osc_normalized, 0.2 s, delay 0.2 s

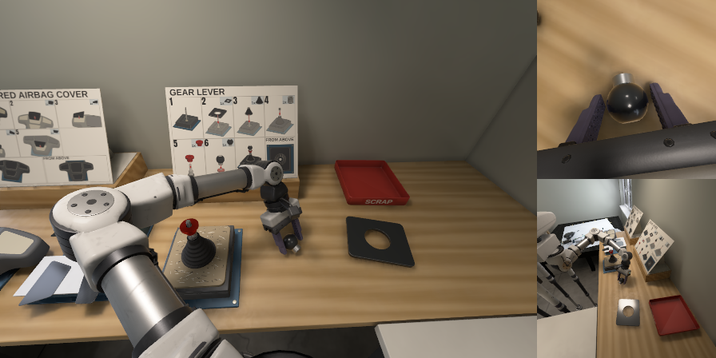R 642 5 22, -28 -35 -89, -78 62 0, 59. Base. Camera 254 13 576, 76 12 -63, 15 -99 0

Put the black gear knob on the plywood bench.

[-0.001, -0.002, 0.008, 0.000, -0.005, 0.000, 0.34, 0.000, 0.000, 0.000]
